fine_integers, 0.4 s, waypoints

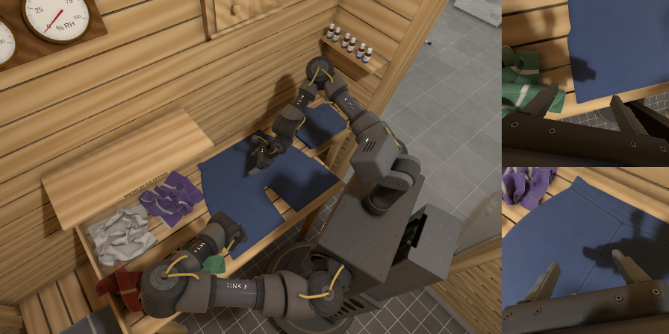R 522 -138 116, 48 23 -85, 44 -90 1, 88. L 399 202 113, 17 -19 -97, -70 -72 2, 88. Base. Camera 161 459 1189, 28 -45 -85, -83 -56 2
52220,-13800,11564,-28349,-6653,-8162,8795,39863,20181,11274,27868,-11298,3453,8800,0,0,0

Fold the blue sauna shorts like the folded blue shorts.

56524,-12996,9091,-28764,-3873,-10030,8095,40212,20098,9806,25366,-14178,4544,8100,4,0,-4
